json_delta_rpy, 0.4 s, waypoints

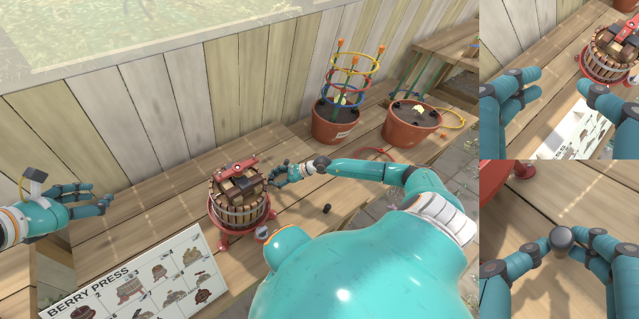R 487 -261 73, 56 54 -64, 70 -72 0, 17, tips 0 -16 145, 12 19 147, -12 17 146. L 446 303 493, 50 -59 -64, -77 -64 -1, 37, tips 0 28 145, 12 -26 146, -12 -26 146. Base. Camera 58 182 905, 55 -35 -75, -55 -84 -1

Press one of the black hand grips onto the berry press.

{"right": {"position": {"x": -9.2, "y": 31.2, "z": 156.1}, "rotation": {"roll": -0.6, "pitch": -0.1, "yaw": 9.2}, "grip": 0.02, "thumb": {"thumb_x": 0.0, "thumb_y": 24.6, "thumb_z": -12.1}, "index": {"index_x": 0.0, "index_y": -23.0, "index_z": -9.0}, "middle": {"middle_x": 0.0, "middle_y": -18.4, "middle_z": -7.6}}, "left": {"position": {"x": -0.1, "y": 0.1, "z": 0.1}, "thumb": {"thumb_x": 0.0, "thumb_y": 0.1, "thumb_z": 0.0}, "index": {"index_x": 0.0, "index_y": -0.1, "index_z": 0.0}, "middle": {"middle_x": 0.0, "middle_y": -0.1, "middle_z": 0.0}}}
